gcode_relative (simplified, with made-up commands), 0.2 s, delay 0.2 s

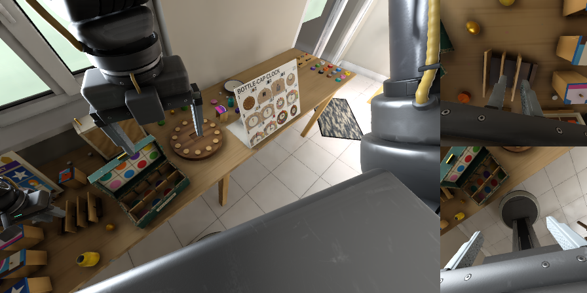R 317 5 445, 0 0 -100, 0 -100 0, 110. L 410 434 117, -1 0 -100, -7 100 0, 25. Base. Head -20 54. Camera 119 -25 661, 55 -20 -81, -34 -94 0

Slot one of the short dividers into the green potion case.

T2 G91 G1 X-0.1 Y0.2 Z-0.5
